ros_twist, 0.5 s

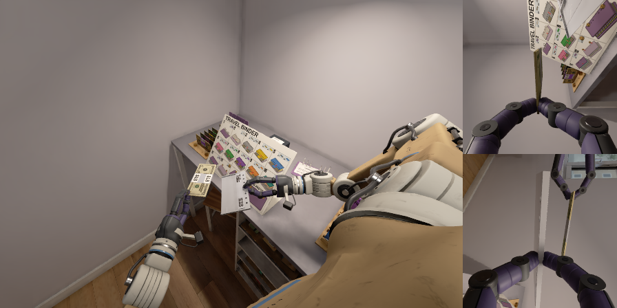R 341 -353 197, 70 68 -20, 16 12 98, 0, tips 0 -7 145, 0 8 147. L 422 -171 229, 66 -75 -2, -5 -1 -100, 0, tips 0 5 145, 0 -8 145. Base. Head -40 39. Camera 79 -59 666, 59 -50 -63, -65 -76 0

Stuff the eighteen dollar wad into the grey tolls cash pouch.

right_twist: {linear: {x: 0.005, y: 0.019, z: 0.053}, angular: {x: 0.25, y: -0.16, z: -0.31}}
right_gripper: {position: 0.000}
right_thumb: {thumb_x: 0.000, thumb_y: 0.002, thumb_z: -0.002}
right_index: {index_x: 0.000, index_y: -0.002, index_z: -0.002}
left_twist: {linear: {x: 0.000, y: 0.000, z: 0.000}, angular: {x: 0.00, y: 0.00, z: 0.00}}
left_gripper: {position: 0.000}
left_thumb: {thumb_x: 0.000, thumb_y: 0.000, thumb_z: 0.000}
left_index: {index_x: 0.000, index_y: 0.000, index_z: 0.000}
cmd_vel: {linear: {x: 0.000, y: 0.000}, angular: {z: 0.000}}
head: {pan: 0.00, tilt: 0.00}
